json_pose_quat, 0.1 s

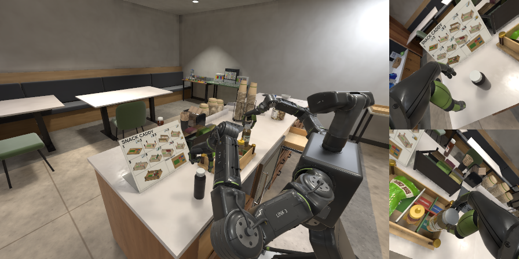R 460 -286 444, 0 2 -100, 100 1 0, 33, tips 15 21 124, 23 71 126, 6 69 125, -10 43 56, -22 42 51. L 418 290 452, 0 1 -100, -100 0 0, 71, tips 15 -4 125, 24 -90 125, 7 -90 125, -10 -41 66, -22 -39 59. Base. Camera 83 753 888, 58 -70 -43, -76 -65 4
{"right": {"position": [0.460, -0.286, 0.444], "rotation": [0.007, -0.705, -0.709, -0.007], "gripper": 0.033, "thumb": [0.015, 0.021, 0.124], "index": [0.023, 0.071, 0.126], "middle": [0.006, 0.069, 0.125], "ring": [-0.010, 0.043, 0.056], "little": [-0.022, 0.042, 0.051]}, "left": {"position": [0.418, 0.290, 0.452], "rotation": [0.002, -0.706, 0.708, 0.004], "gripper": 0.071, "thumb": [0.015, -0.004, 0.125], "index": [0.024, -0.090, 0.125], "middle": [0.007, -0.090, 0.125], "ring": [-0.010, -0.041, 0.066], "little": [-0.022, -0.039, 0.059]}, "base": [0.000, 0.000, 0.000]}

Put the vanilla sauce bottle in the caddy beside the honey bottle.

{"right": {"position": [0.459, -0.286, 0.411], "gripper": 0.019, "thumb": [0.018, 0.056, 0.112], "index": [0.022, 0.051, 0.120], "middle": [0.005, 0.053, 0.119]}, "left": {"index": [0.023, -0.091, 0.125], "middle": [0.006, -0.090, 0.125], "ring": [-0.010, -0.041, 0.065], "little": [-0.021, -0.039, 0.060]}}
